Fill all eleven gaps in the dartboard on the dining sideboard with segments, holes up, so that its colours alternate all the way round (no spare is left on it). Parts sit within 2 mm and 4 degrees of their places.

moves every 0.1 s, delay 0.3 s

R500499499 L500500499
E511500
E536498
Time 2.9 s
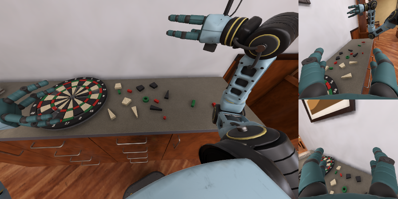C548 R530520352439507579579512560112t519434631i519566631m481566631r481434631e582590308 L420560301585507552549523416112t519566631i519434631m481434631r481566631e406605224 E474548

E567497
E589496
R500500498 E591496
L500499498 E570497
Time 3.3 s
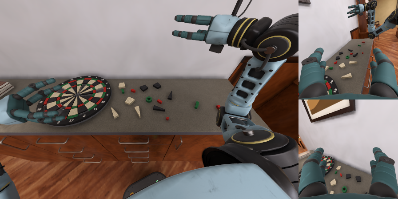C548 R538520350445507583583512554112t519434631i519566631m481566631r481434631e587590302 L425560307589507545543522413112t519566631i519434631m481434631r481566631e406605231 E478548

hold
hold
hold
hold
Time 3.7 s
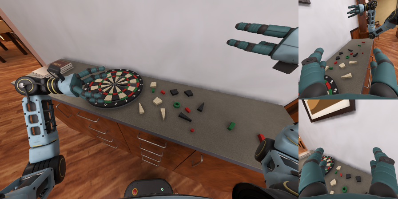C547 R577521330476507597597512523112t519434631i519566631m481566631r481434631e606590268 L455560327599507513511522403112t519566631i519434631m481434631r481566631e412606263 E498547

hold
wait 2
B501501495
B503503483
B506506466
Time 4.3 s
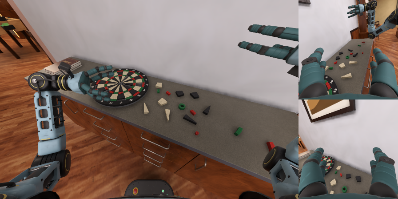C547 R580521327480507598597512519112t519434631i519566631m481566631r481434631e608590264 L459560329599507509507522403112t519566631i519434631m481434631r481566631e413606266 E500547

B508509451
B510511439
B512512431
B513513428
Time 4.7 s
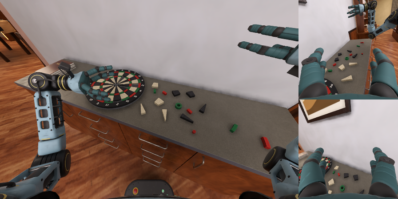C547 R580521327480507598597512519112t519434631i519566631m481566631r481434631e607591266 L459560329599507509507523403112t519566631i519434631m481434631r481566631e412606265 E500547

B512513430
B510511437
B509509447
B507507462
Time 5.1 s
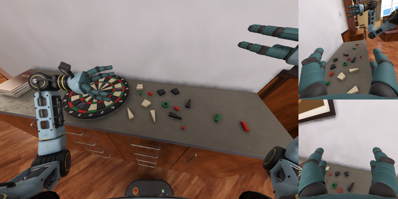C547 R580521327480507598597512519112t519434631i519566631m481566631r481434631e607591266 L459560329599507509507522403112t519566631i519434631m481434631r481566631e412606264 E500547

B504504479
hold
hold
hold
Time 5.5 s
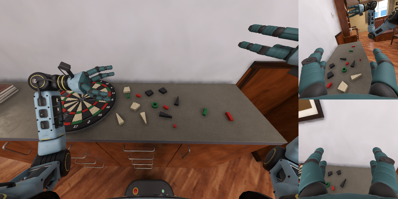C547 R580521326480507598597512519112t519434631i519566631m481566631r481434631e608590264 L459560329599507509507522403112t519566631i519434631m481434631r481566631e413606265 E500547

hold
hold
R507521502495501499500t500506500i500494500m500494500r500506500 L492501501497493501500
R515542505489502498500t500512500i500488500m500488500r500512500 L484503501494486501500
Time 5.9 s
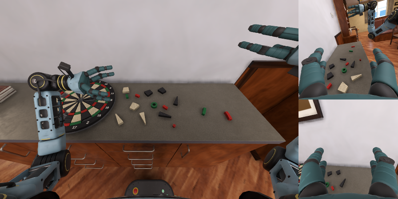C547 R580521326480507598597512519112t519434631i519566631m481566631r481434631e608591264 L459560329599507509507523403112t519566631i519434631m481434631r481566631e413606266 E500547

R521559507485503497500t500512500 L478504501492481502500
R523564507483503496500t500511500i500489500m500489500r500511500e486528473 L476504501491479501500
R523565507483503496500t500511500i500489500m500489500r500511500e486525473 L476504503491478502500
R523566508482503496500t500511500i500489500m500489500r500511500e487521473 L476504504491478501500
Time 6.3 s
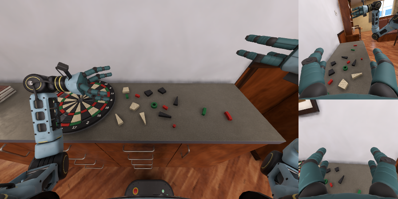C547 R583529328481514597598512517100t519443632i519558632m481558632r481442632e607594261 L456561329598509518516519403112t519566631i519434631m481434631r481566631e412606264 E500547

R523567508482503496500t500511500i500489500m500489500r500511500e490517472 L476504504491478502500
R522566507482503496500t500511500i500490500m500490500r500510500e492514473 L476504503491479502500
R522566506483503497500t500504500i500490500m500490500r500510500 L476504503491479502500
R522566506483503497500t500504500i500496500m500496500r500504500 L476504503491479501500
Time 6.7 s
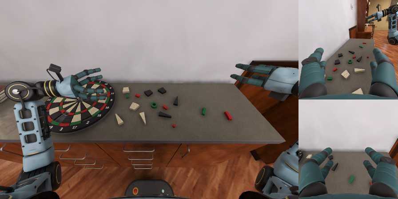C547 R591551331485533593599510512074t519456631i519546632m481546632r481454632e602603252 L448563331591514540539509408112t519566631i519434631m481434631r481566631e408608256 E500547

R522567506483504496500i500496500m500496500r500504500 L476504504490478502500
R521567506482504496500t500504499i500496499m500496499r500504499e498504482 L476504504490478502500
R520567505483503496500t500500499i500500499m500500499r500500499e498502486 L476504504491478502500
R521567505482503496500t500504499i500494499m500494499r500506499e500501490 L476505504491479502500
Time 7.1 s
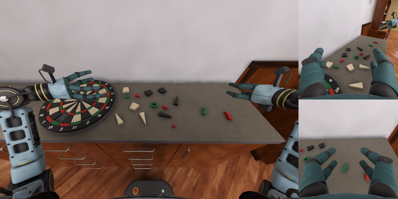C547 R599574334489551585599508508058t519463631i519537632m481537632r481463632e599607243 L440564333578520559560501420112t519566631i519434631m481434631r481566631e406609250 E500547

R524565505483503496500t500499500i500501500m500501500r500499500e503498493 L476505504491479502500
R529560506483503496500i500500501m500500501r500500501e507495499 L476504504491479502500
R534549506484503496500i500502500m500502500r500498500 L476504504491478502500
R536536506486503497500i500501500m500501500r500499500 L476504504491478502500
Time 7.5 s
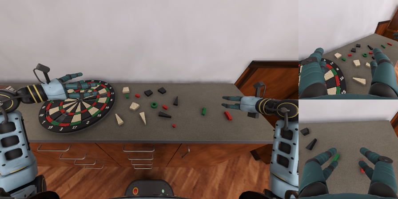C547 R606597336495567574600505503052t519466631i519534631m481534631r481466631e598608237 L431566336561530574578494438112t519566631i519434631m481434631r481566631e403608246 E500547

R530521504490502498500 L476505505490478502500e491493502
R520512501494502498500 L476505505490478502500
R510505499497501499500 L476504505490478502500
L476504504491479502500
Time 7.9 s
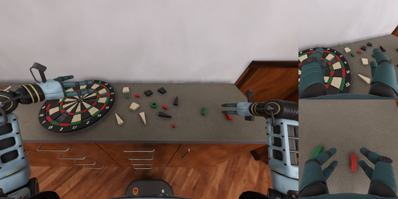C547 R617614338500580561600501499054t519465631i519535631m481535631r481465631e601606238 L423568337540539583591490460112t519566631i519434631m481434631r481566631e400606244 E500547

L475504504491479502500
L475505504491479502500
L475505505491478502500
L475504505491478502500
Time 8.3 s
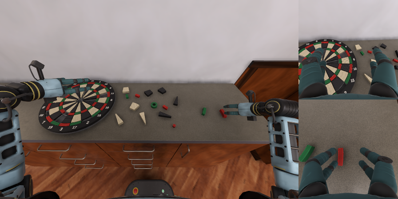C547 R621616338501582557600500498054t519465631i519535631m481535631r481465631e603604239 L414570340519549585598489485112t519566631i519434631m481434631r481566631e396603245 E500547

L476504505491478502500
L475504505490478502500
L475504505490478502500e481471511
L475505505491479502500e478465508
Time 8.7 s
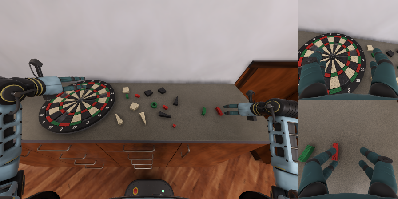C547 R621616338501582557600500498054t519465631i519535631m481535631r481465631e603604239 L405572341497558581599491511112t519566631i519434631m481434631r481566631e392598248 E500547

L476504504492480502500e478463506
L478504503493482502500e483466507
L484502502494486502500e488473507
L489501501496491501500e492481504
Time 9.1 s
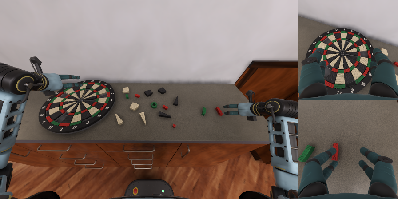C547 R621616338501582557600500498054t519465631i519535631m481535631r481465631e603604239 L397574343476567571593495535112t519566631i519434631m481434631r481566631e386589252 E500547

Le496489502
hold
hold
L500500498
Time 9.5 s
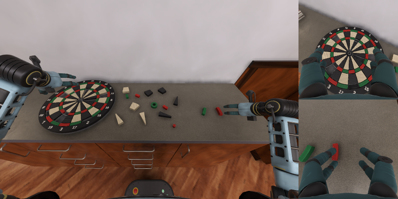C547 R621616338501582557600500498054t519465631i519535631m481535631r481465631e603604239 L391575344465570562587500550112t519566631i519434631m481434631r481566631e381579254 E500547

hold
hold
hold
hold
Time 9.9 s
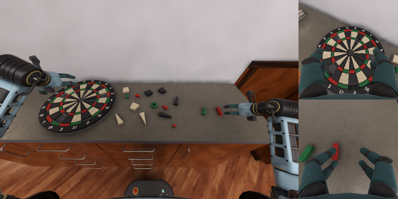C547 R621616338501582557600500498054t519465631i519535631m481535631r481465631e603604239 L391575344464571561586500550112t519566631i519434631m481434631r481566631e380578254 E500547

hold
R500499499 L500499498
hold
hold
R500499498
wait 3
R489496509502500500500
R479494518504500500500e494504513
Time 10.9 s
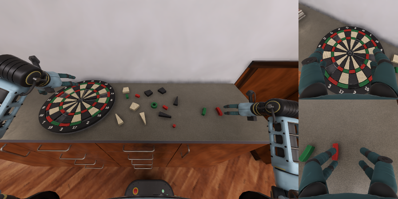C547 R621616338501582557600500498054t519465631i519535631m481535631r481465631e603604239 L391575344465571561587500550112t519566631i519434631m481434631r481566631e380578254 E500547

R471496525506500500500
R472501524506501500500
R480503516
R489502508503500500500
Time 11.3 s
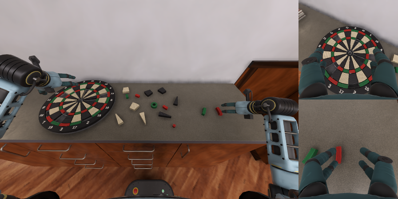C547 R617615341501581559600500498054t519465631i519535631m481535631r481465631e603604241 L391575344465571561587500550112t519566631i519434631m481434631r481566631e380578254 E500547

hold
hold
R501499499500500500500
hold
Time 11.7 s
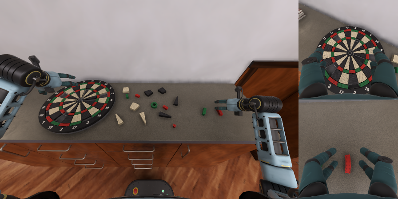C547 R611615347502578563600500497054t519465631i519535631m481535631r481465631e600606244 L391575344465571561587500550112t519566631i519434631m481434631r481566631e381578254 E500547

hold
hold
R500505498t500512500i500488500m500488500r500512500
R500510498
R500515498t500512500i500488500m500488500r500512500
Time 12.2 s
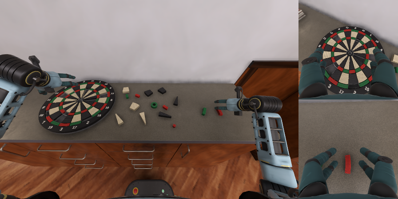C547 R611615347502578563600500497054t519465631i519535631m481535631r481465631e600606244 L391575344465571561587500550112t519566631i519434631m481434631r481566631e380578254 E500547

R500516498t500512500i500488500m500488500r500512500
R500513499t500504500i500496500m500496500r500504500
R500508499t500504499i500493498m500493498r500507498
Rt500504500i500495500m500495500r500505500
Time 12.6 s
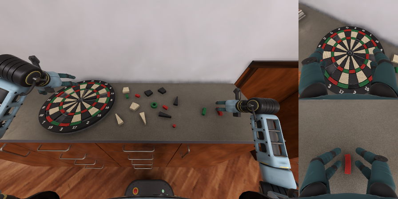C547 R611619347502578563600500497031t519477631i519524631m481524631r481476631e600607243 L391575344465571561587500550112t519566631i519434631m481434631r481566631e380578254 E500547

hold
Ri500497501m500497501r500503501
Rt500502499i500496499m500496499r500504499
Rt500505498i500491497m500491497r500509497
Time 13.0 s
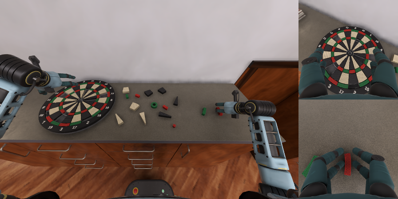C547 R611622347502578563600500497017t519484631i519517631m481517631r481483631e599607242 L391575344465571561587500550112t519566631i519434631m481434631r481566631e380578254 E500547

R500498499t500501500i500499500m500498500r500502500
R499488499e500500505
R498477501500502500500e502497510
R493471510500508500500t500499501e500496521
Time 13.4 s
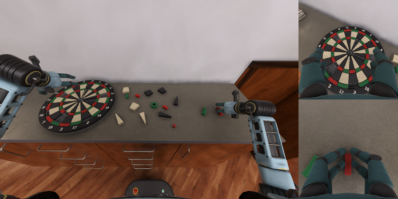C547 R611622347502578563600500497007t519488630i519511630m481514631r481486631e599607242 L391575344465571561587500550112t519566631i519434631m481434631r481566631e380578254 E500547

R488472520500515500500e503491530
R483477527500521500500r500502499e506487534
R481482529500524500500m500497499r500503499e508482535
R479486527501525500500e507480536
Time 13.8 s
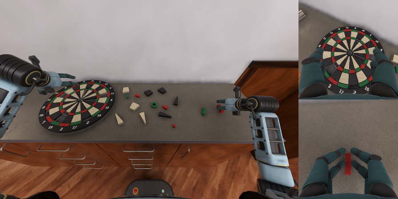C547 R609615349504578563600500493010t519486631i519513631m481515632r481485632e599607245 L391575344465571561587500550112t519566631i519434631m481434631r481566631e380578254 E500547

R478490524501525500500e503480536
R477492519501525500500r500503499e499481536
R476494516501525500500m500496499e496481536
R474496512501525500500m500496498e496479535
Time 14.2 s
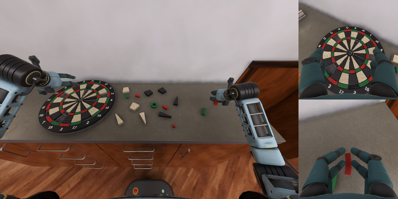C547 R603609358521578559594500466011t519486631i519513631m481515632r481485632e601601256 L391575344465571561587500550112t519566631i519434631m481434631r481566631e380578253 E500547

R473498508500525500500e496476534
R473499502500525500500r500504498e494476532
R472499497500525500500e490479530
R471499491501525500500m500496499e486483527
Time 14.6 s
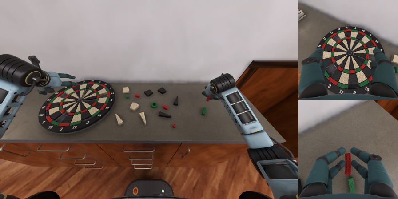C547 R595608363538578550581500441011t519486631i519513631m481514631r481485632e601595268 L391575344464571561586500550112t519566631i519434631m481434631r481566631e380578253 E500547

R469500486501524500500e483487525
R470500482500524501500e483489522
R467501481500522501500r500504499e491474524
R467502477500522501500e501450527
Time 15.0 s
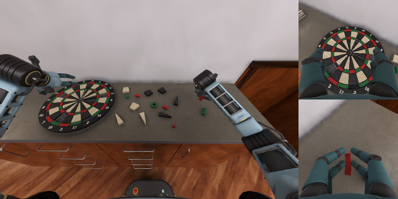C547 R586608362551577538560500420011t519486631i519513631m481515631r481485631e598588278 L391575344465571561587500550112t519566631i519434631m481434631r481566631e380578253 E500547

R468504471500523501500e503435528
R472505465499524501500m500495499r500505499e499436524
R474505461499523501500e493447519
R478503460498519501500e492461513
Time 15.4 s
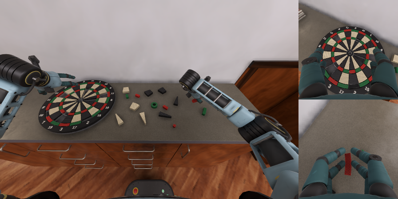C547 R574608356559577525538501408011t519486631i519513631m481515631r481485631e595580286 L391575344465571561586500550112t519566631i519434631m481434631r481566631e381578253 E500547

R482502460498513501500m500495498e496471507
R489501469e499480503
R494501481
hold
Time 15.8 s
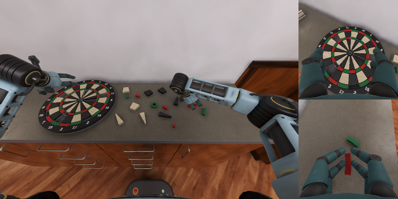C547 R566610343563577510515501401011t519486631i519513631m481514632r481486631e594561293 L391575344465571561587500550112t519566631i519434631m481434631r481566631e381578253 E500547

R500500497499501501500m500495498r500506498
hold
hold
hold
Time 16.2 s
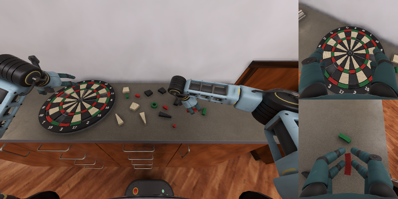C547 R564610337563577507511500401011t519486631i519513631m481514631r481485631e594556294 L391575344465571561587500550112t519566631i519434631m481434631r481566631e381578253 E500547

hold
B500504500
B500510500
Rm500494498 B500518500
B500524500
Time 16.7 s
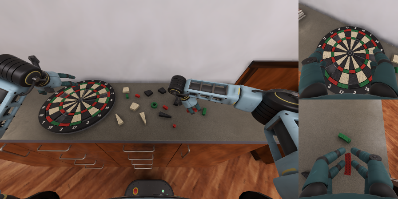C547 R564610337563577506511500401011t519486631i519513631m481514631r481485631e594556294 L391575344465571561587500550112t519566631i519434631m481434631r481566631e381578253 E500547

Rr500507497 B500531500
B500536500
B500542500
B501547500
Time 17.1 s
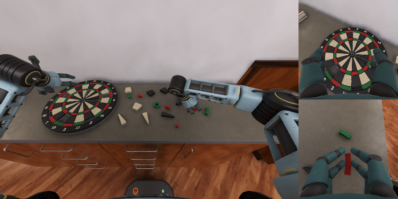C547 R564610337563578506511499401011t519486631i519513631m481514631r481485631e593556294 L391575344464571561586500550112t519566631i519434631m481434631r481566631e380578253 E500547

B501552500
B500556500
B500560500
R499499498 B500564500
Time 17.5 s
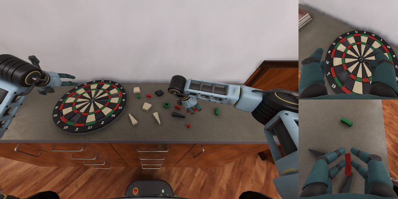C547 R564610337563578506511500401011t519486631i519513631m481514631r481486631e593556294 L391575344464571561587500550112t519566631i519434631m481434631r481566631e380578253 E500547

B501566500
B500568500
Rr500507498 B500569500
B500570499
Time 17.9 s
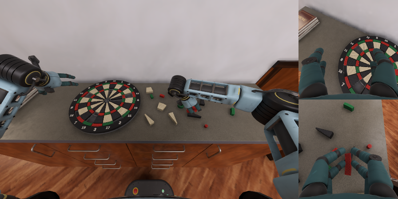C547 R564610337563578506511500401011t519486631i519513631m481514631r481486631e594556294 L391575344465571561587500550112t519566631i519434631m481434631r481566631e380578253 E500547

Rm500493498 B501570499
B501570500
B500568500
B500566500
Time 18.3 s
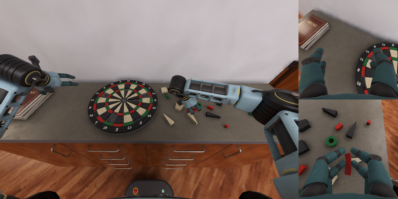C547 R564610337563577506511499401011t519486631i519513631m481514631r481486631e594556294 L391575344465571561587500550112t519566631i519434631m481434631r481566631e381578253 E500547

B500564500
B501561500
B501556500
B500552500
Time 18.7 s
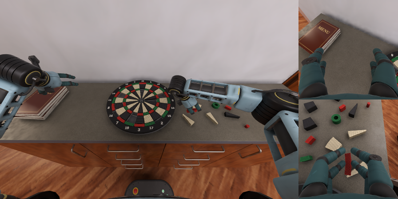C547 R564610337563577506511499401011t519486631i519513631m481514631r481486631e594556293 L391575344465571561587500550112t519566631i519434631m481434631r481566631e381578253 E500547

B500548500
B500543500
B500536500
B500530500
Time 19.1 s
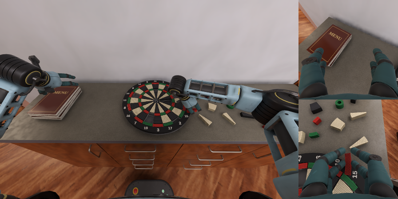C547 R564610337563577506511499401011t519486631i519513631m481514631r481486631e595556293 L391575344465571561587500550112t519566631i519434631m481434631r481566631e381578253 E500547

B500524500
B500518500
Rm500492497 B500512500
hold
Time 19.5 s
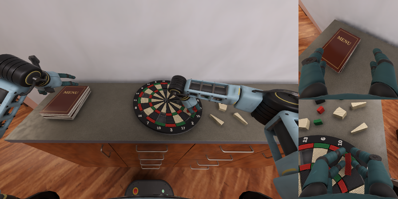C547 R565610337563577506511499401011t519486631i519513631m481514631r481486631e595556293 L392575344465571561587500550112t519566631i519434631m481434631r481566631e382578254 E500547

Rr500508497
hold
hold
hold
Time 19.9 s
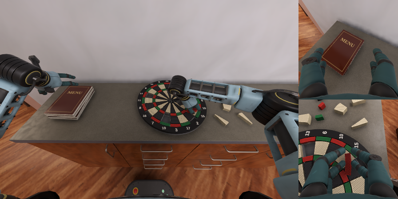C547 R564610337563577506511499401011t519486631i519513631m481514631r481486631e595556293 L391575344465571561587500550112t519566631i519434631m481434631r481566631e381578253 E500547

hold
hold
hold
hold
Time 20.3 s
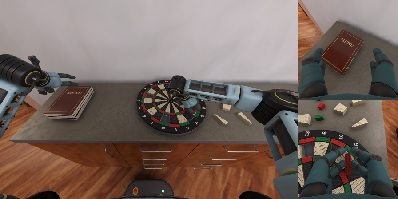C547 R564610337563578506511499401011t519486631i519513631m481514631r481486631e594556294 L391575344465571561587500550112t519566631i519434631m481434631r481566631e380578253 E500547

R501501493500492500500e506491497
R501501487500484500500e512482494
R500502481500477500500e516475490
R500502479500475501500e517474488
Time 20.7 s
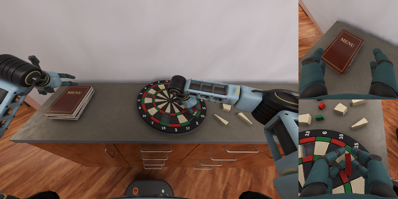C547 R564610337563577506511499401011t519486631i519513631m481514631r481486631e594556294 L391575344465571561587500550112t519566631i519434631m481434631r481566631e381578253 E500547

R501503479500475501500e518480486
R501503480500476501500
R501503482500479500500
R500502485500482500500m500492497
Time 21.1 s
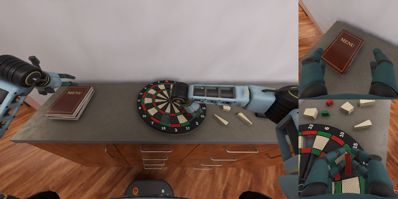C547 R564611333560577520532500405011t519486631i519513631m481514631r481486631e599550291 L391575344465571561587500550112t519566631i519434631m481434631r481566631e381578253 E500547

hold
R500500495
hold
hold
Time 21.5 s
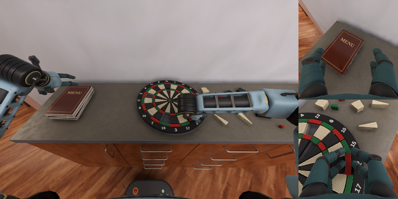C547 R564612327553577535555500417011t519486631i519513631m481514631r481486631e604547286 L391575344465571561587500550112t519566631i519434631m481434631r481566631e380578253 E500547

hold
hold
hold
R502500499500499500500r500509497
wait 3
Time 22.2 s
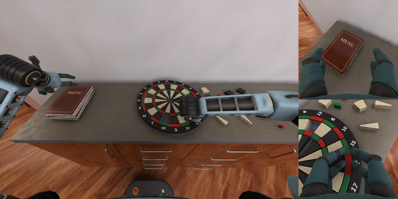C547 R564612327551577537559500419011t519486631i519513631m481514631r481486631e606547285 L391575344465571561587500550112t519566631i519434631m481434631r481566631e381578253 E500547

hold
R502504499
R503509499499500501500m500491497
R503510499
R502507499
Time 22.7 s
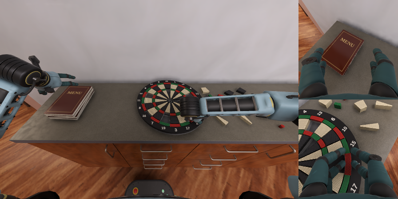C547 R564612327551577538559500420011t519486631i519513631m481514631r481486631e606547285 L391575344465571561587500550112t519566631i519434631m481434631r481566631e381578253 E500547

hold
hold
hold
hold
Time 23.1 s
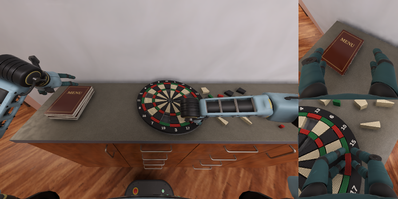C547 R564615327550578537559500420011t519486631i519513631m481514631r481486631e606548284 L391575344465571561587500550112t519566631i519434631m481434631r481566631e380578253 E500547

hold
R500499499
R499498499
hold
R499500499m500491496
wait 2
